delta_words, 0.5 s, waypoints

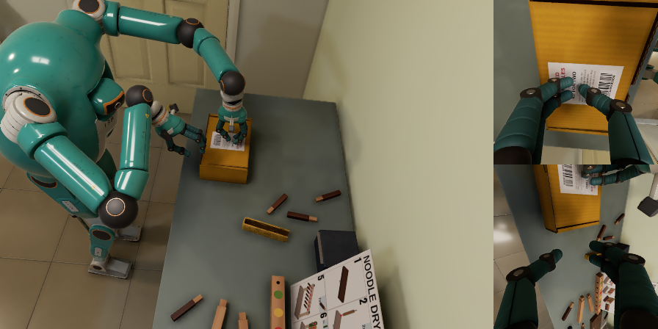R -68 939 806, 62 79 -3, 78 -62 -6, 40, tips 0 -29 146, 12 28 147, -12 28 147. L 49 1008 928, 6 100 0, -100 6 7, 7, tips 0 13 145, 12 -12 146, -12 -12 146. Base. Camera 1956, 8 77 63, 100 -10 0

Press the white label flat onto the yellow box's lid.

R right 1 down 1 tipaway 0 open 1t500500500i500500500m500500500 L left 10 down 5 tipaway 0 open 1t500500500i500500500m500500500 B500500500
